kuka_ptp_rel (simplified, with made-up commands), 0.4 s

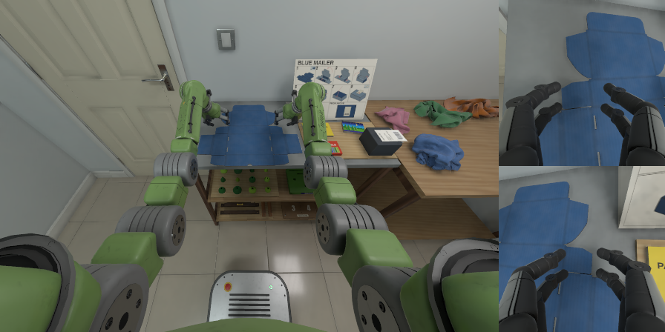R joints 2 54 12 43 42 -94 113, 816 -165 934, 51 22 -83, 13 -98 -18, 46, tips 18 -31 147, 18 31 147, -18 31 147, -18 -31 147. L joints 1 52 21 36 41 -94 115, 811 159 935, 49 -21 -85, -9 -98 19, 63, tips 18 40 147, 18 -39 147, -18 -40 146, -18 39 147. Torso joints 623. Base. Camera 111 1 1462, 61 1 -79, 1 -100 0

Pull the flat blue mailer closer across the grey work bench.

R: PTP_REL {A1 -0.31, A2 2.97, A3 -3.42, A4 -3.84, A5 -1.71, A6 4.11, A7 -2.21}
R: GRIP(46.0)
L: PTP_REL {A1 0.20, A2 2.57, A3 -3.35, A4 -2.86, A5 -1.31, A6 2.51, A7 -1.84}
L: GRIP(63.8)
